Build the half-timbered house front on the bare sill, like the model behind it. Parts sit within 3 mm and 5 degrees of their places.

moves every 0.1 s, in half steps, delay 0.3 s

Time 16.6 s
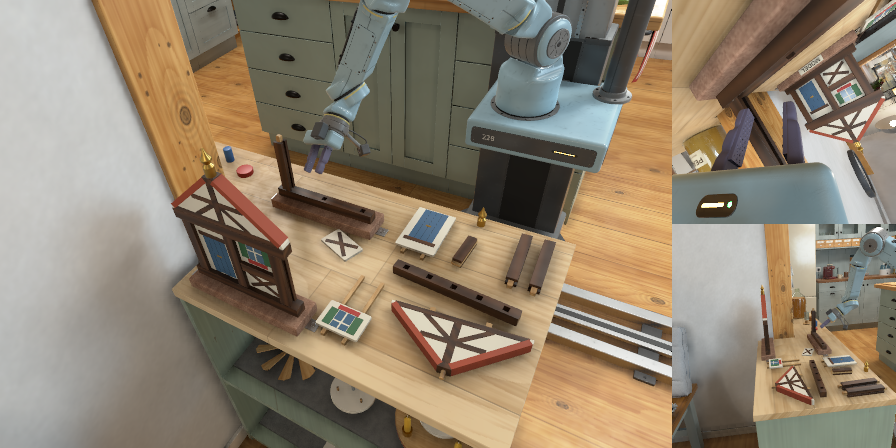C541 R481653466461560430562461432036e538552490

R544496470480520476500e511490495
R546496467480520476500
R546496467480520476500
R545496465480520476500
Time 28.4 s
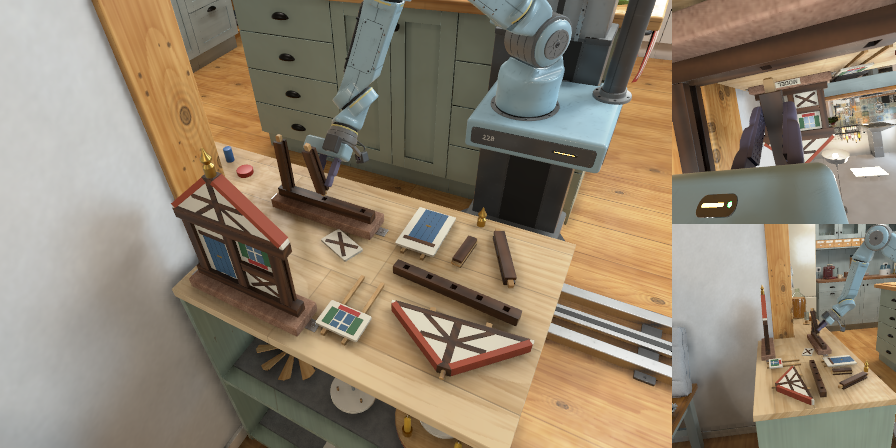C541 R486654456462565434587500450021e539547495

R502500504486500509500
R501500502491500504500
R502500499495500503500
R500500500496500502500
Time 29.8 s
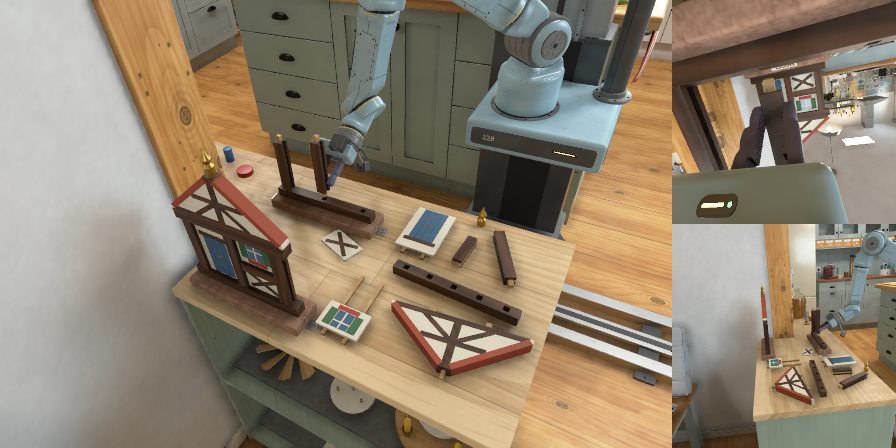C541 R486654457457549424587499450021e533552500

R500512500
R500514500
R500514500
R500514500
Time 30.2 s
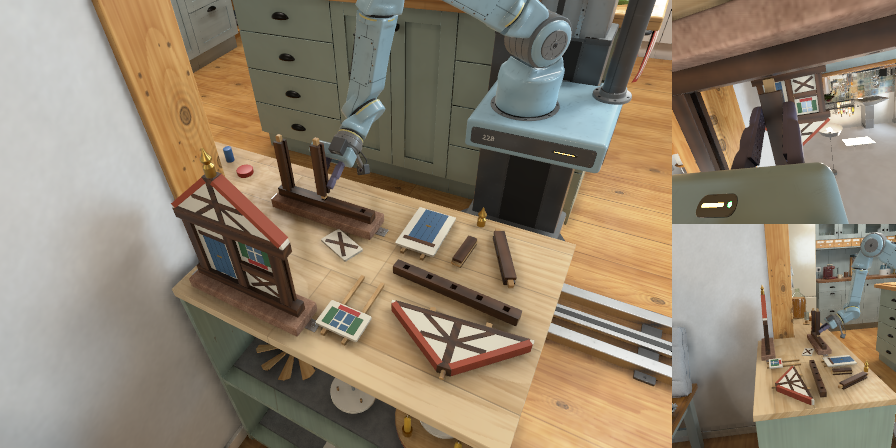C541 R486656457457549424587499450021e532554500

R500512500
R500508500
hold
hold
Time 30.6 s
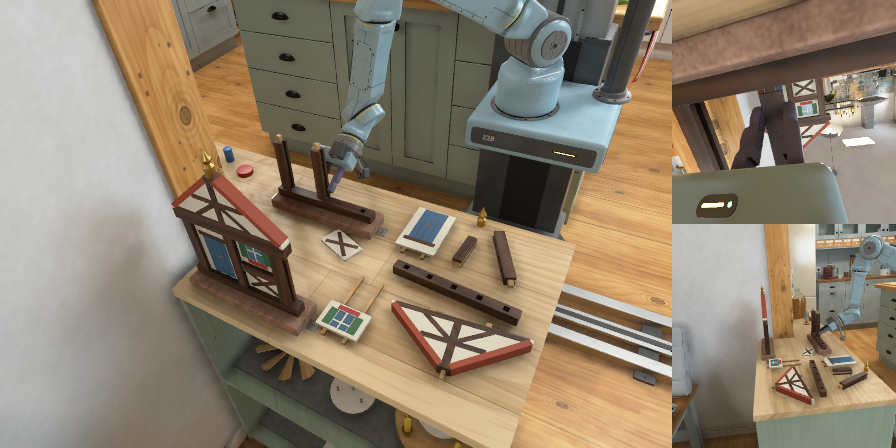C541 R486659457457549424587499450021e530556499

R500504500502500499512
hold
hold
hold
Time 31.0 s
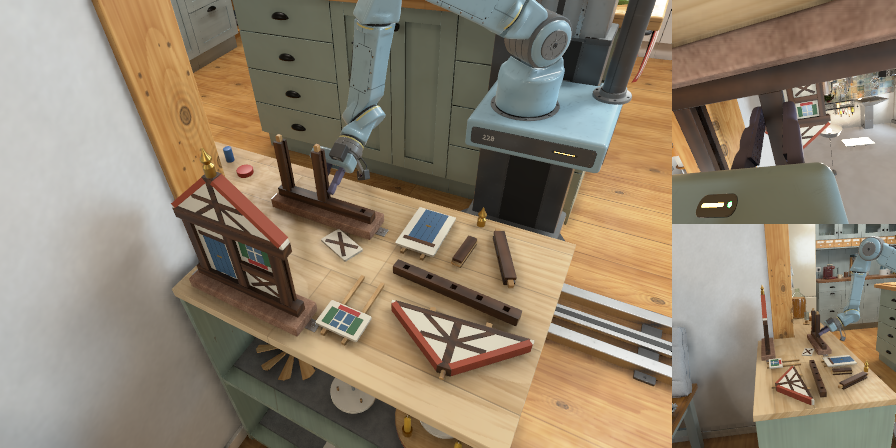C541 R486660457457548424587500450021e530557499

R503498501
R504496500
R508494503
R511490510
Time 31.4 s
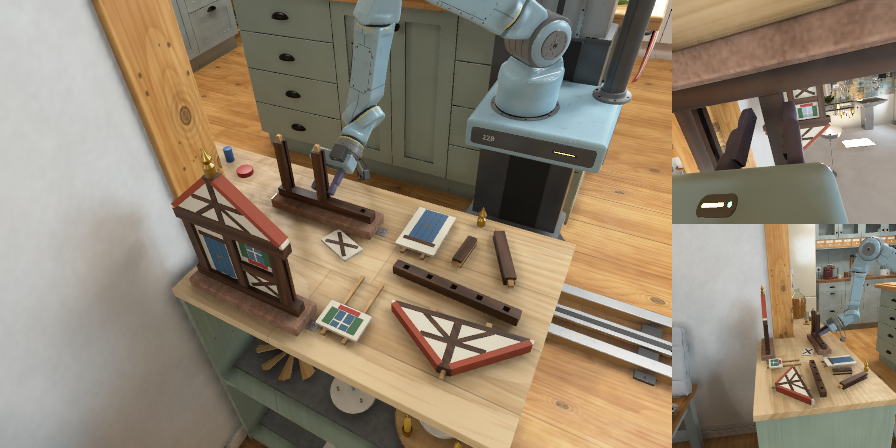C541 R486661457457549424587500450033e530557499

R513486518e507484506
R516482524e509480509
R518484518497502495503e510480511
R517490507496508487500e509484509
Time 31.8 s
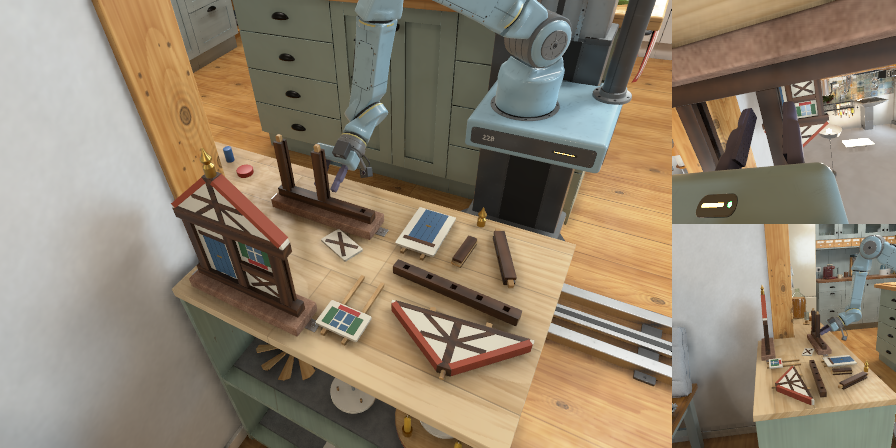C541 R488659459457549424587500450033e531556500

R518496496496512478500
R524498491494514469500
R528498489495516467500
R531498485497516466500
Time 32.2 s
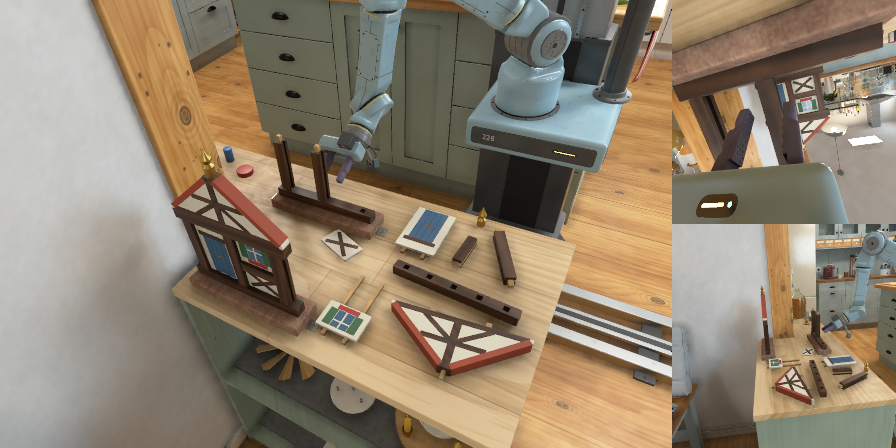C541 R492656462457551425584493447036e533552502

R533498485497516466500
R533498485495518467500
R530498484497518466500
R529498482497518466500
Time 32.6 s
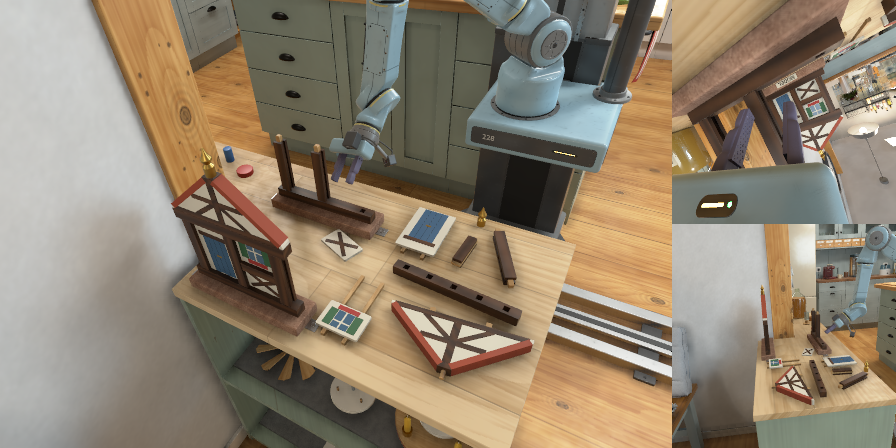C541 R498656459462559428573471438036e536547502

R532496483497518466500
R533498482497518466500
R533496480498518468500
R533496480498518468500
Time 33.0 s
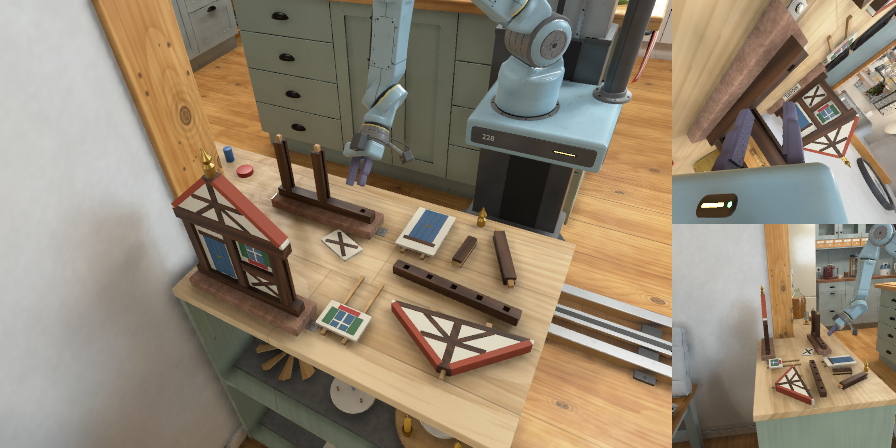C541 R505655455468566432553453430036e539544503

R533498480498520468500
R533498480498520468500
R534496477496520469500e505494502
R533496476497520470500e504496500
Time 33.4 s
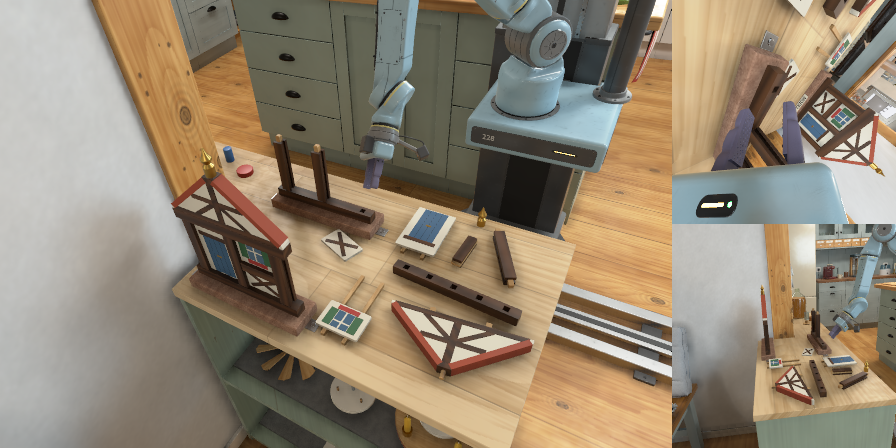C541 R512654451476571434529441425036e541541505

R535498472499522470500
R534498475499522470500
R536498474498522468500
R536500474497522470500
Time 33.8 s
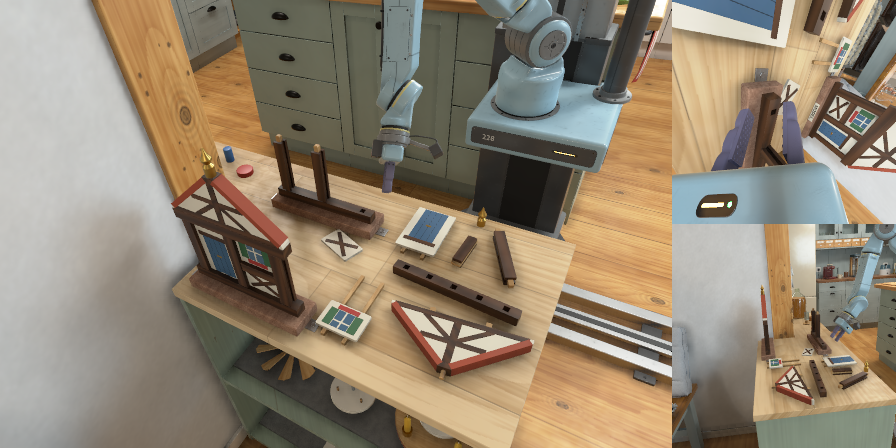C541 R520654446483575436502436424036e542540506

R535500472497524470500
R539502470498524472500
R539502470498526472500
R542504467498526472500
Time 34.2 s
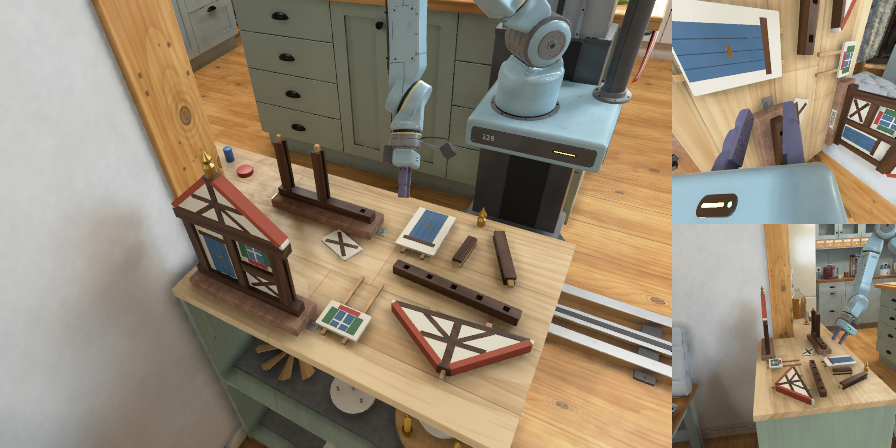C541 R528654440490577438474437427036e541540506

R540506468498526472500
R540506468498526472500
R540506468497526475500
R544508466497528475500
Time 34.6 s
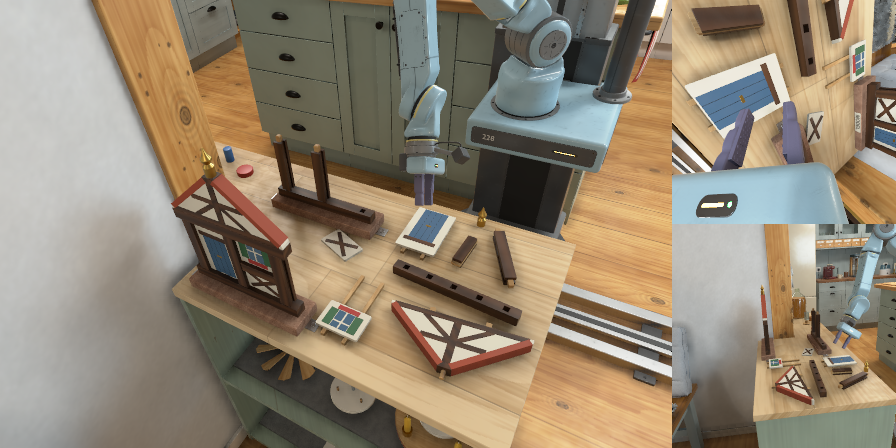C541 R536654433494578438447445435036e541541503

R544510466497528475500e509510463
R544510466495528476500e507512463
R542512467495528476500e503516465
R542512467495528476500
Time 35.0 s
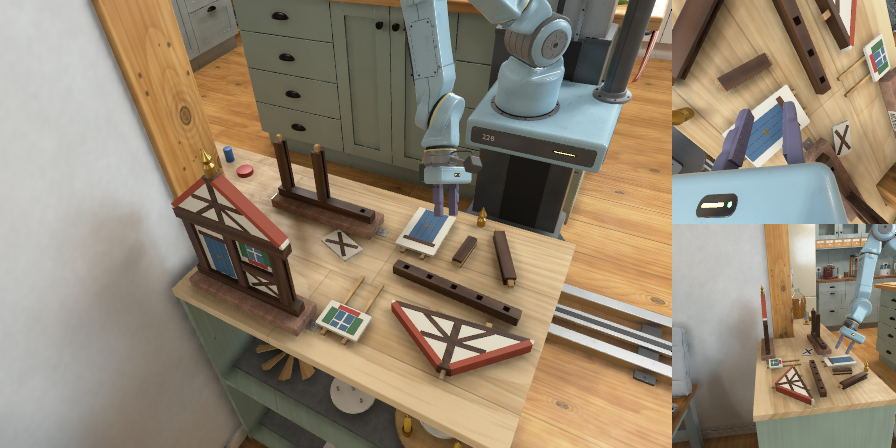C541 R546656426497578437425457450036e542543496

R544514466495530476500
R546514467495530476500
R544516468495528476500
R543518469493528477500
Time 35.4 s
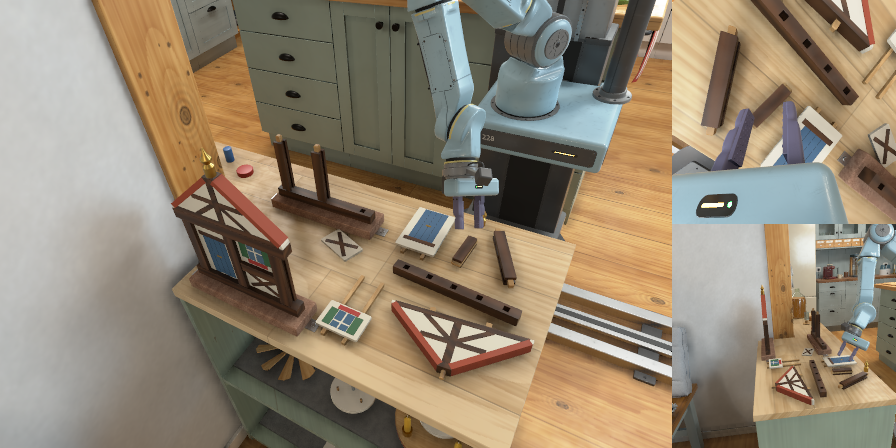C541 R555658419497576435409471470036e543547488

R541520469494528478500
R537518471494524478500
R527516478496520482500
R518514487498514487500
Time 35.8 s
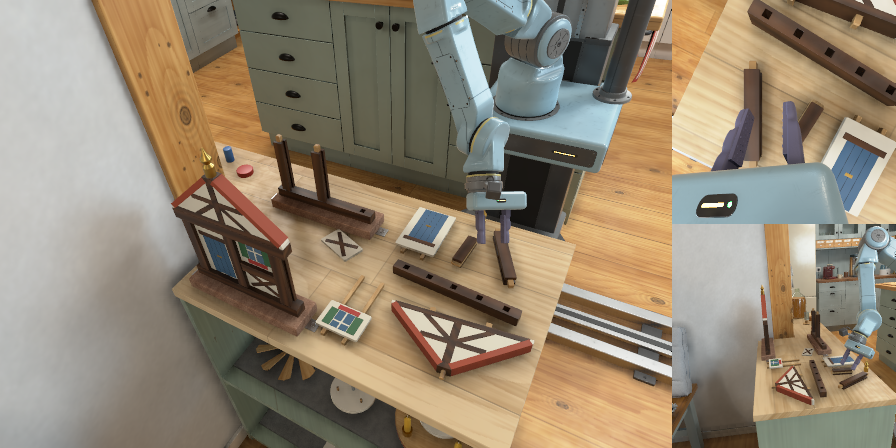C541 R565662412496574433401488492036e542553481

R512508492499508494500
R505504496498504496500
hold
hold
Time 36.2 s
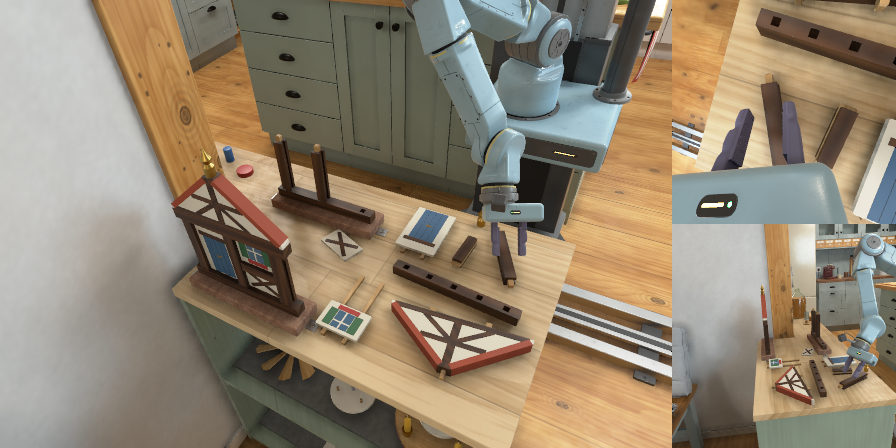C541 R570666408496573432400499505036e541560475

hold
R502512495
R502522490502498499500
R500532487
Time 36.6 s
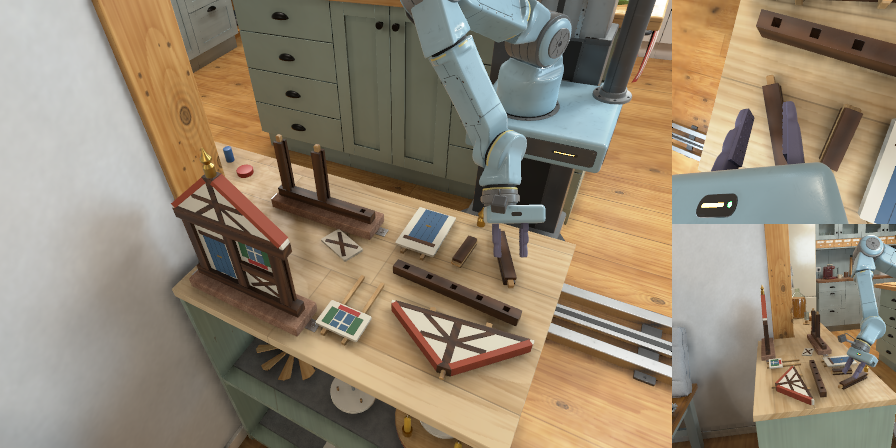C541 R571666407496573432400500507036e541561474

R500534487e497532479
R501530488e498528481
R500520491e498520487
R500510496e497512495
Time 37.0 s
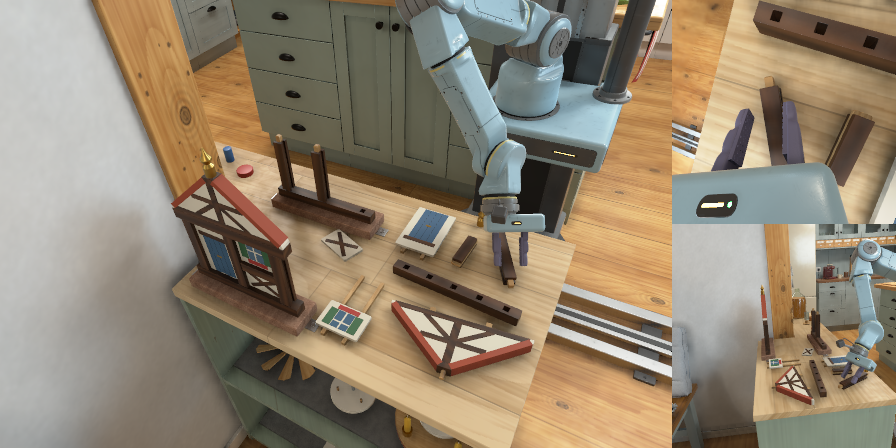C541 R571671405497574432400501506036e540565472

Re499504498
hold
R500500500500500500464
hold
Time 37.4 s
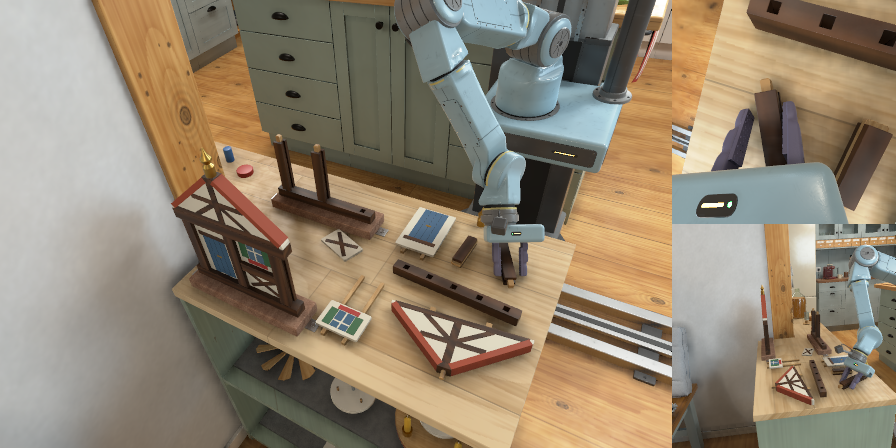C541 R571675403497574432400501506036e540569469

hold
hold
hold
hold
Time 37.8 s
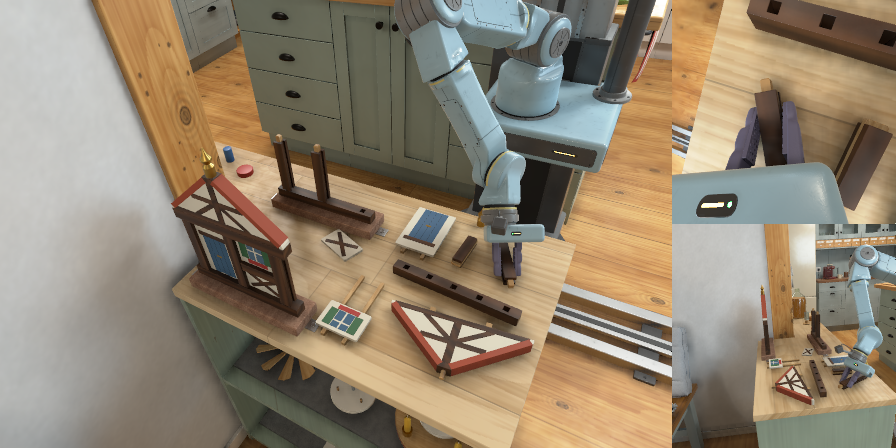C541 R571675403497573432400501506022e540569469

hold
hold
R500488500
R498474501499498503500
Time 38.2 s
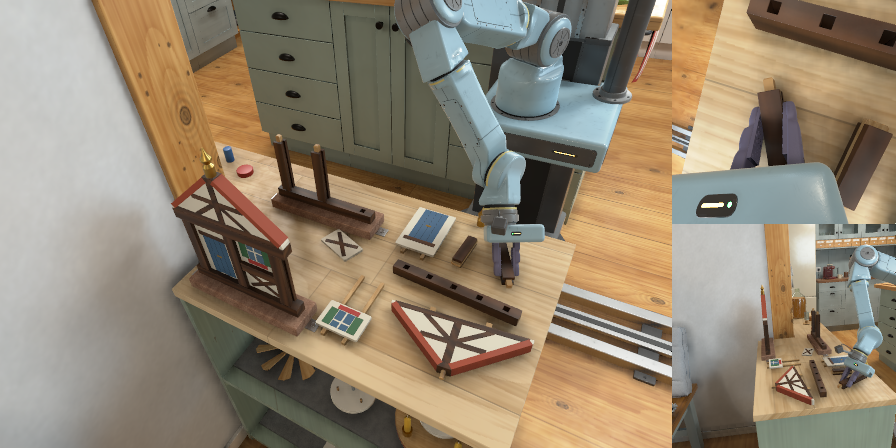C541 R571675403497573432400501506021e540569469

R496472502502492510500
R494476501505484515500
R489478501508480521500
R483480501508478525500
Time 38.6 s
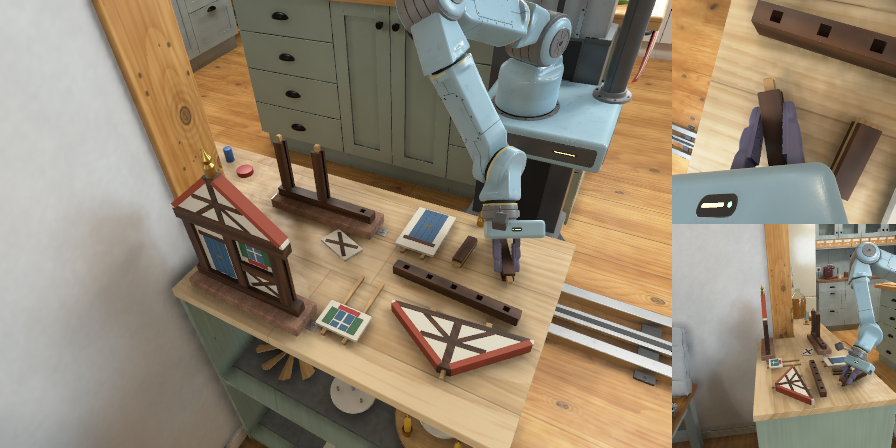C541 R571671403496573432400499505021e540567470

R483482501510476526500
R481482502510476526500
R479482503510476526500
R479482503510476526500
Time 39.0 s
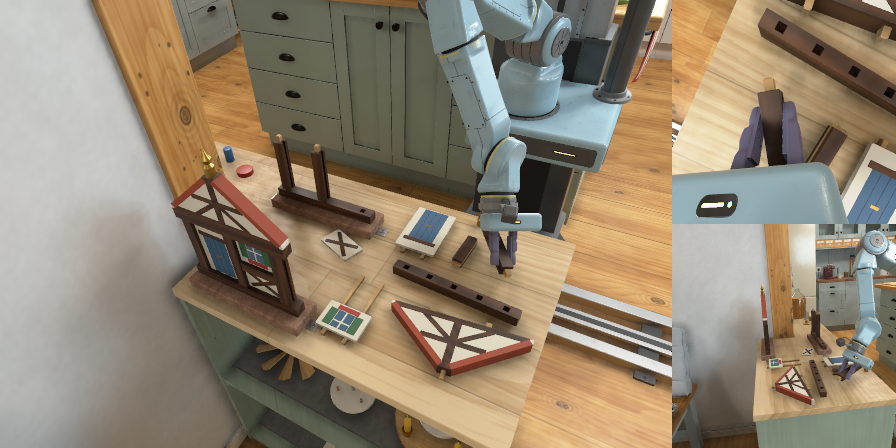C541 R568667404494576435402482488021e547558469

R479484503510476526500
R480484505512476525500
R478484506512476525500
R478484506510476526500
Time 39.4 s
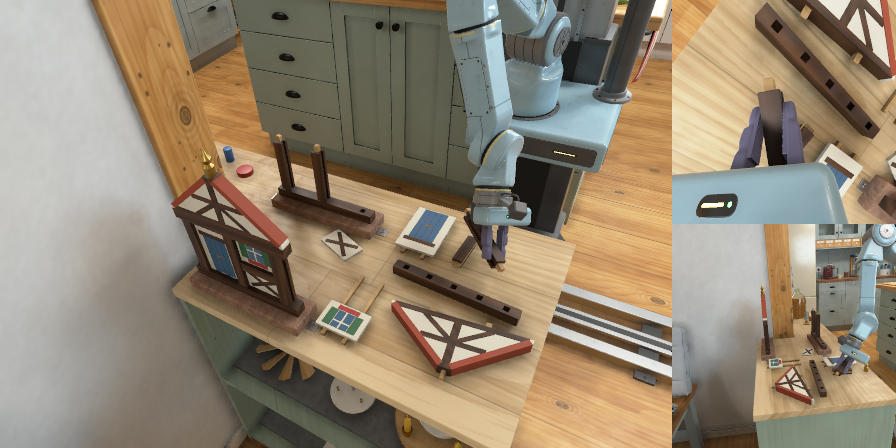C541 R564663404490579440412465469021e556550468

R477486507510476526500
R477486507510476526500
R477486509510476526500
R478486510508476527500
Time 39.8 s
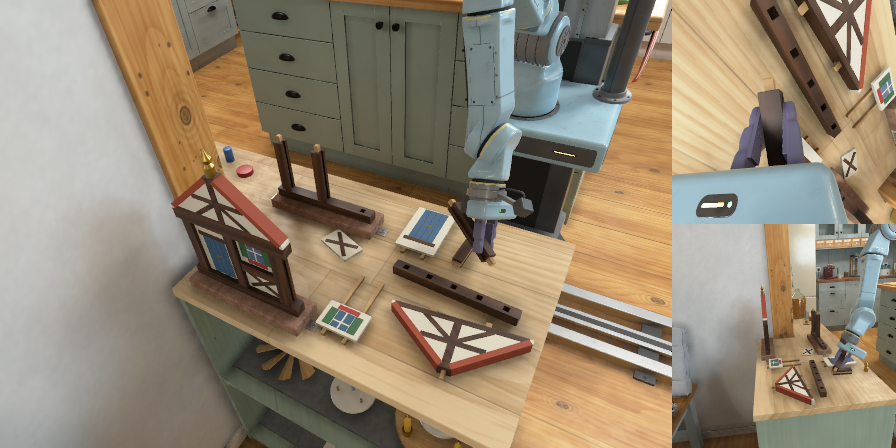C541 R559660406485582444427453450021e564544467

R477488513508476527500
R476488514508476527500
R476488514508476527500
R472488516508476527500e528490493
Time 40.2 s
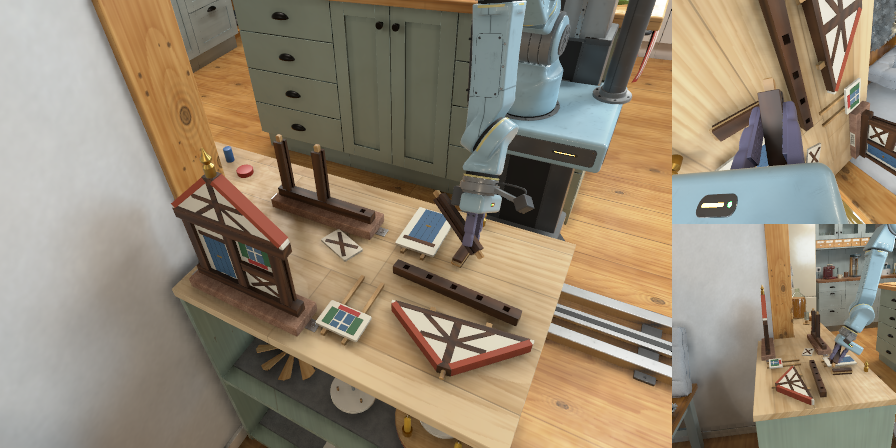C541 R554657408479582446449444435021e570541467

R472490520508476527500e524492495
R473490522508476527500
R469492524508476527500
R468494526508476527500
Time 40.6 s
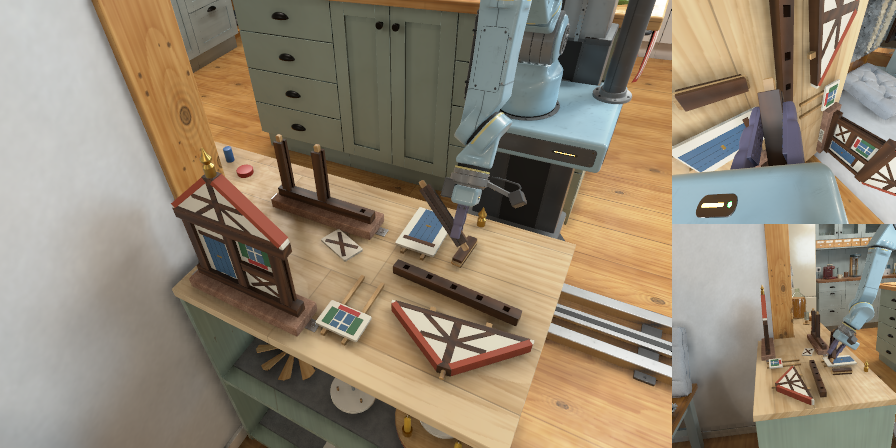C541 R548654411472580447474441424021e575538466

R465494530508476527500
R466494532508476525500
R464498532509476524500
R463500533510476526500
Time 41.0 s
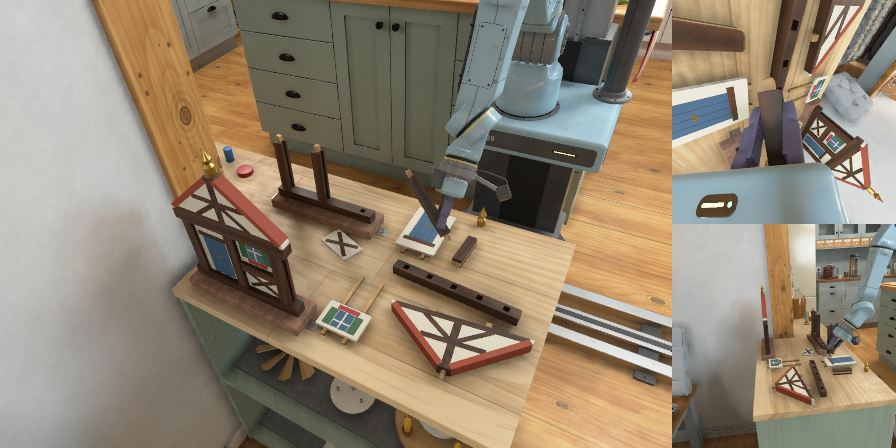C541 R541653417466577446501443418021e578538466

R463500533509476524500
R461498534509474524500
R459500535509474524500
R460502532511474523500
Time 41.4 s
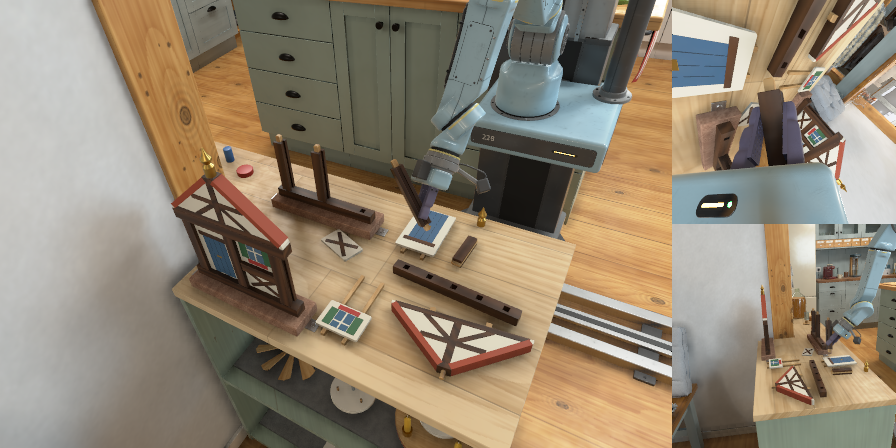C541 R533652423462574444527451417021e576538466

R460502532511472523500
R462500531510472522500
R461502530510474522500e479512501
R461502530510472522500e481514498
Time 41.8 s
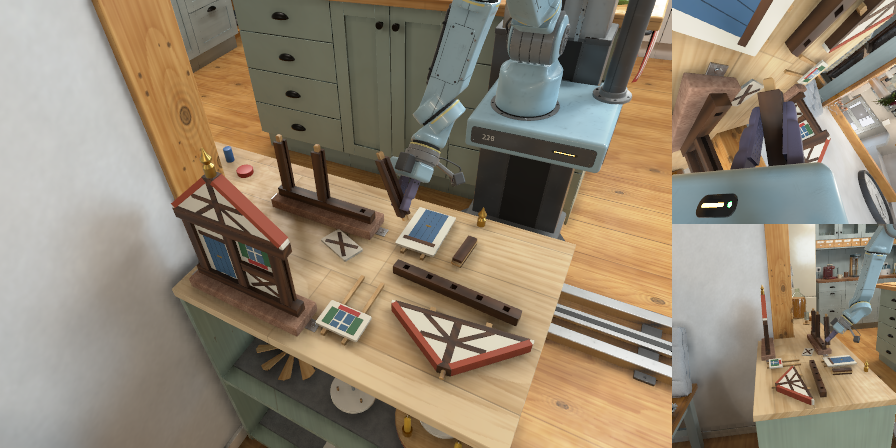C541 R525652431460571442551465422021e572539467

R462502527510472522500e479514501
R462502527510472522500e475514503
R466504523509474520500
R470504521509478518500
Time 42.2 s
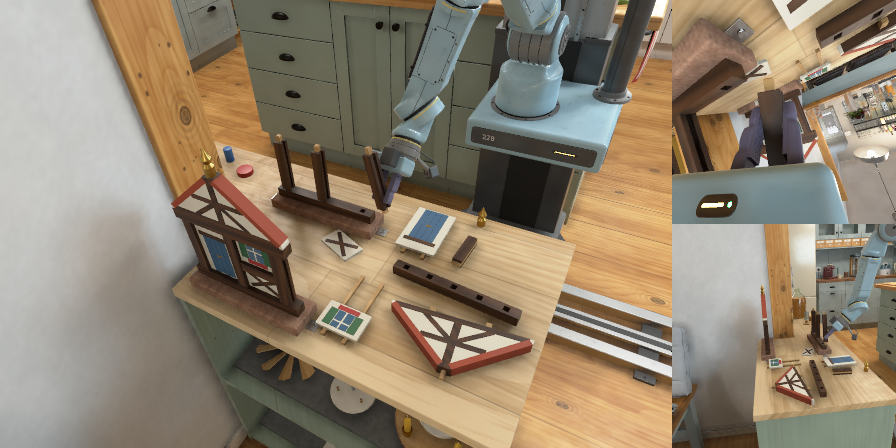C541 R516653437461569439572481433021e567542468

R478506515506484513500
R485504510503490507500
R492504506502494504500
hold
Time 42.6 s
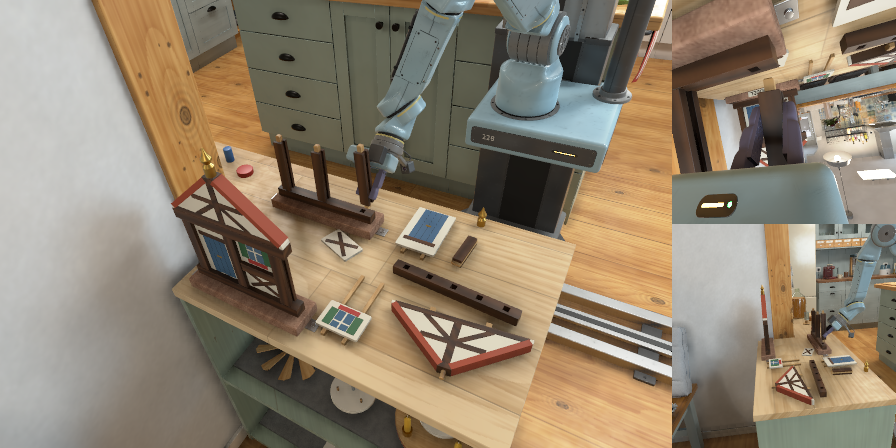C541 R509654442463568437584497447021e562545469

R500500500
hold
R500500500
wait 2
R500502500501500502500
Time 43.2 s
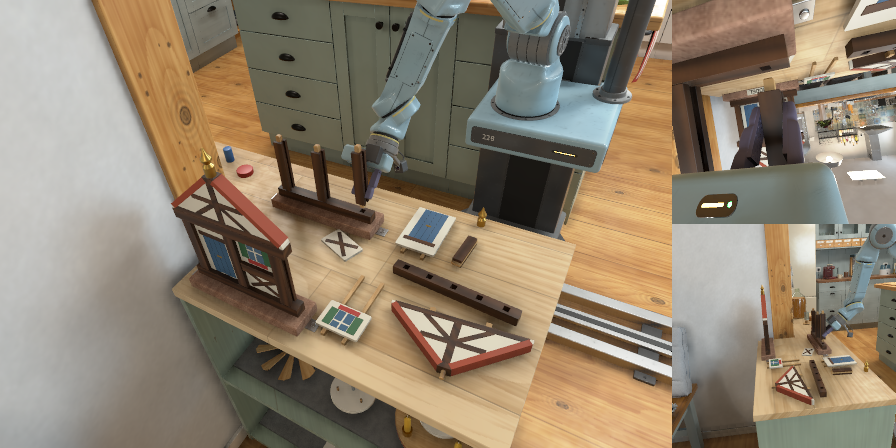C541 R507654443464568436586499450021e560546469

R498506501
R498510501
R498512501
R500512500
R502512499
R500512500
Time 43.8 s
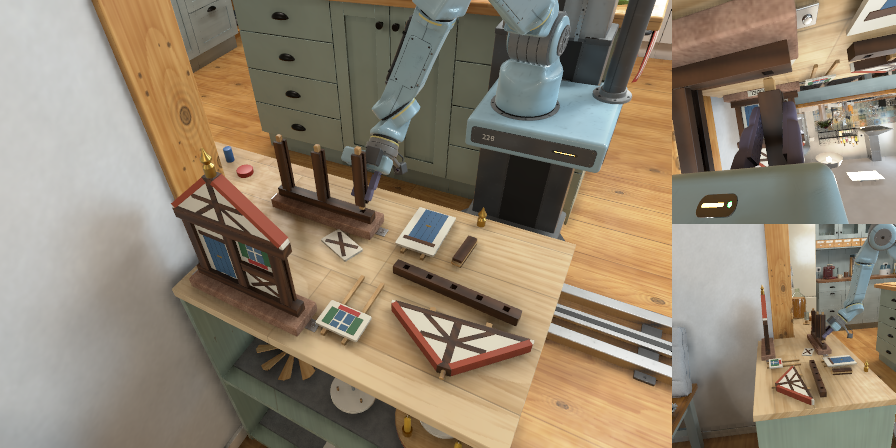C541 R507656443463568437586500450021e559547468

R500514500
R500514500
R500512500
R500508500
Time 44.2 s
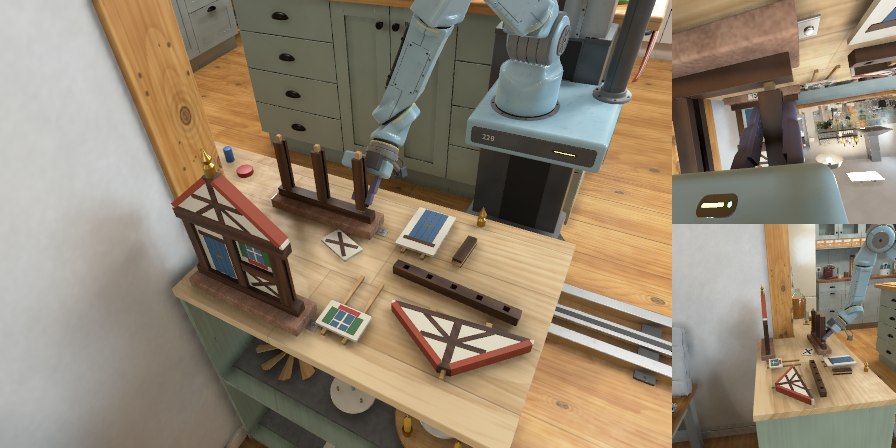C541 R507659443463568437586500450021e558549467

hold
hold
R500502500500500500512
hold
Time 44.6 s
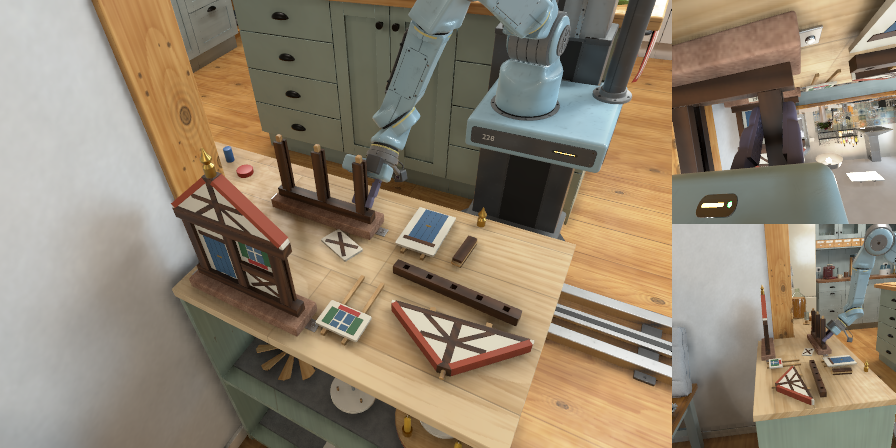C541 R507661443463568436586500450021e557551466

hold
hold
R503498501
R504496500
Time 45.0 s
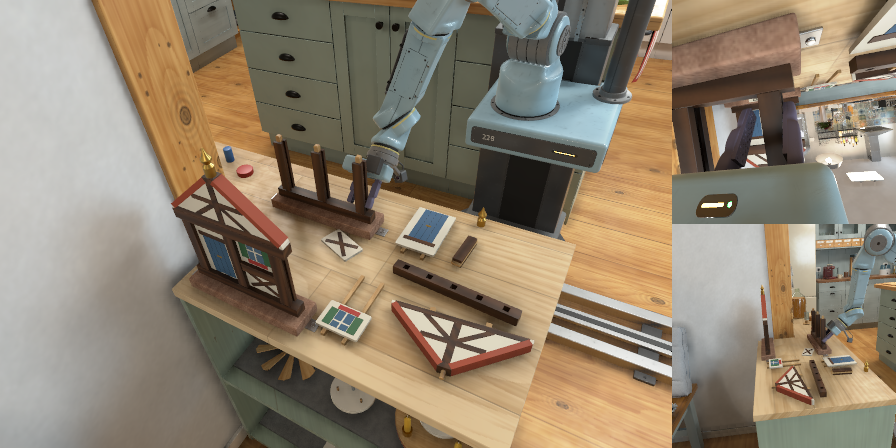C541 R507661443463568436586500450033e557552466

R508492503
R511488508
R511482515
R513476518
R512478516503504496493e520476508
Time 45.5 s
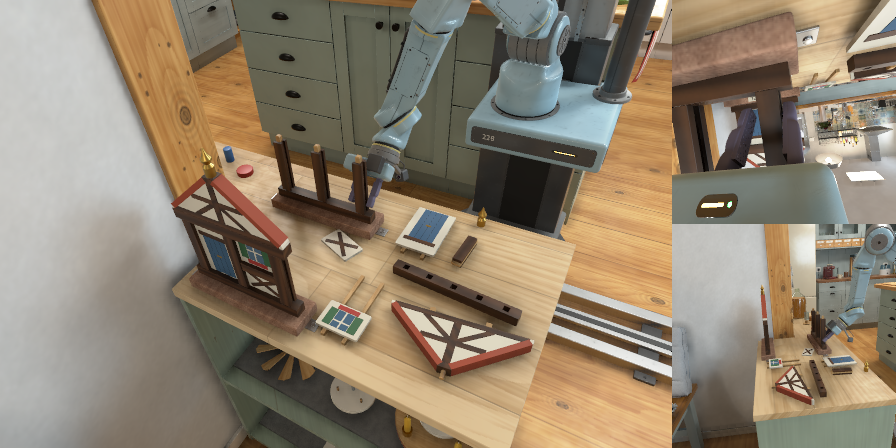C541 R508660443463568436586500450033e557551466

R511490508506512490500
R513500498509518487500
R513504496511524486500
R518506491513528485500
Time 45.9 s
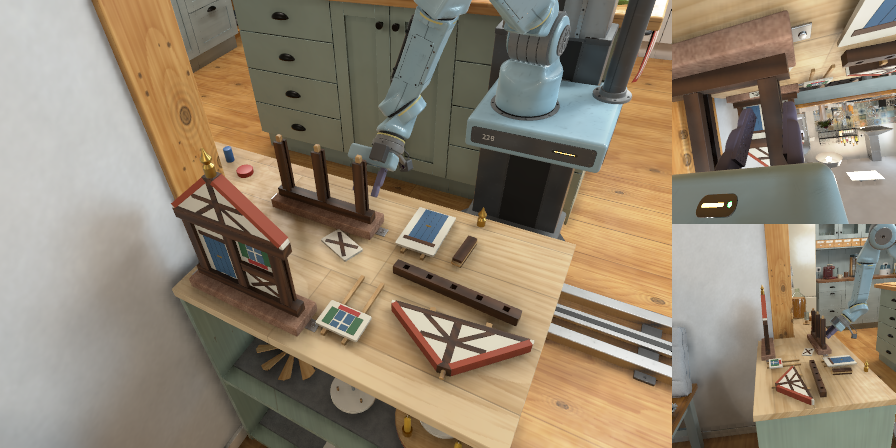C541 R511655447463568437586500449032e560546469

R517508490515530484500
R516508488513532485500
R517508485513532485500
R519510484513530485500
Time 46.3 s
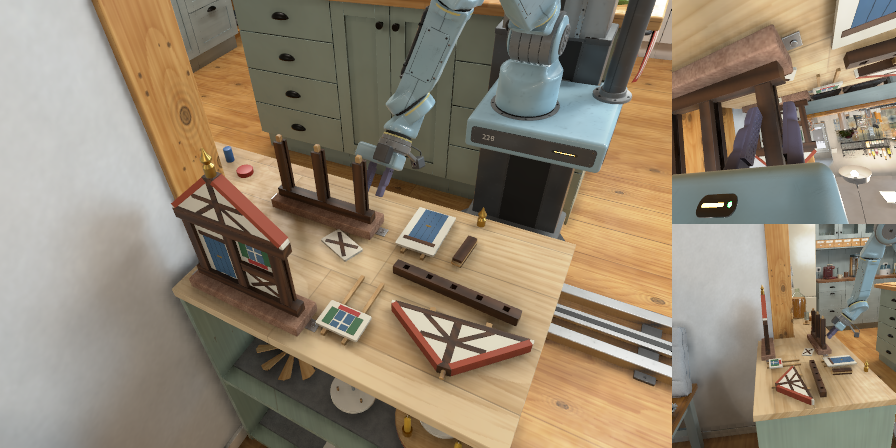C541 R514656446461577450576496435026e567543467

R517510485511532486500
R516512483510532484500
R514512482510530484500
R512510483511530486500
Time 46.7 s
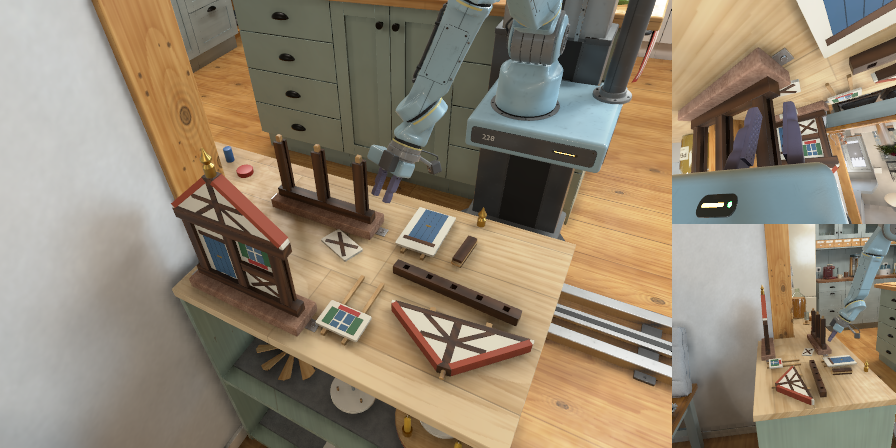C541 R518658443460586467558495418026e572541465

R515510480510532484500
R514510478510532484500
R510510480510532484500
R511510477510530484500
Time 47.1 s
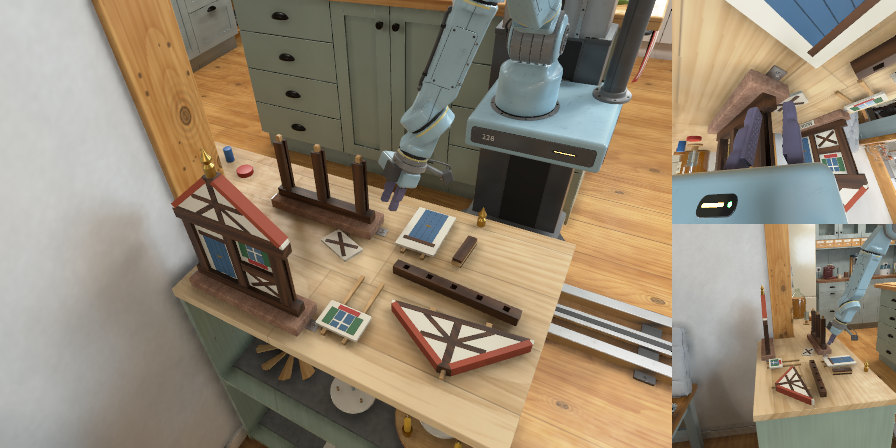C541 R521660440465592483536497407026e572541465

R509508476510530484500e472520498
R509508476510530484500e473524495
R509508476512530483500
R510508475512530483500
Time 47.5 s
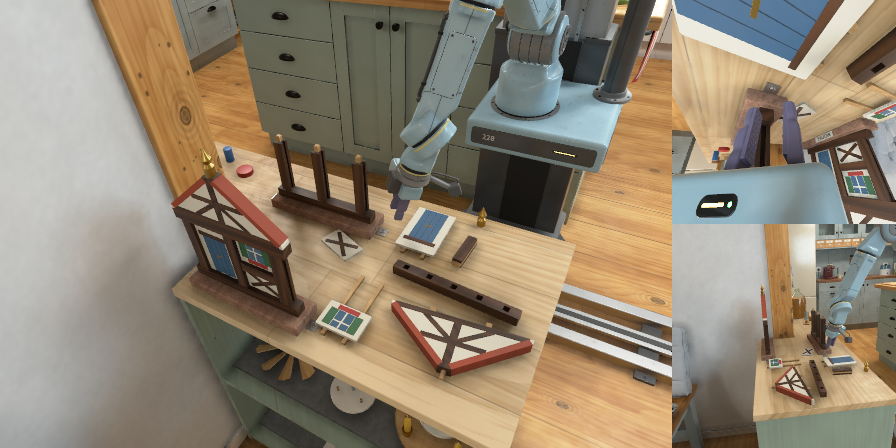C541 R524662435474596498512501401026e569544464

R509508476512530483500
R507508477512530483500
R507506477515530484500
R507506477515530484500
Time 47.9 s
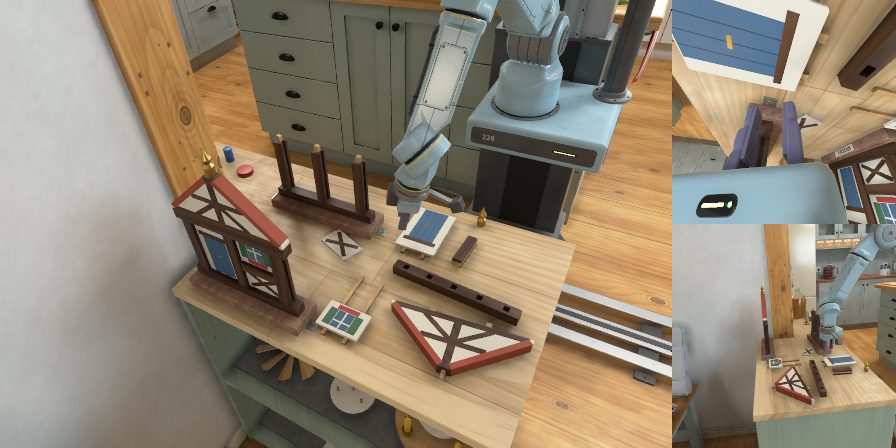C541 R526664429487598511490510401026e564549462

R509506478515530484500
R508508480515528486500
R507506483515524489500
R505506487511518490500
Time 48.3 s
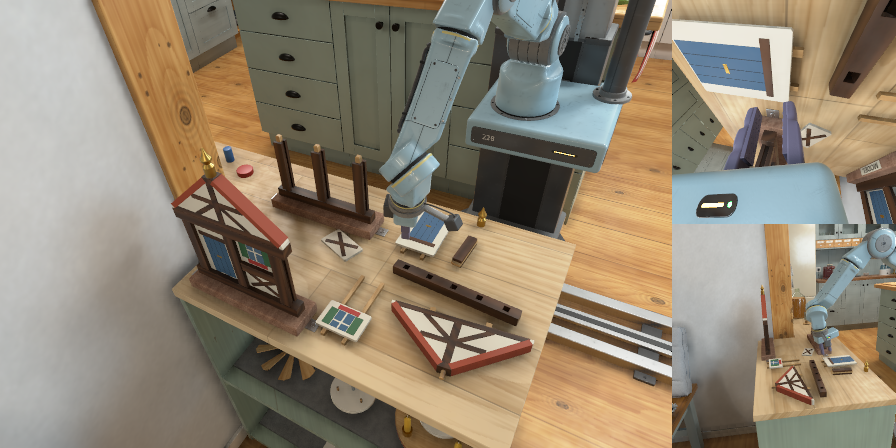C541 R528665424503597523470522407026e561557458

R503504492508512494500
R503504496505508497500
hold
R500500500502502499500
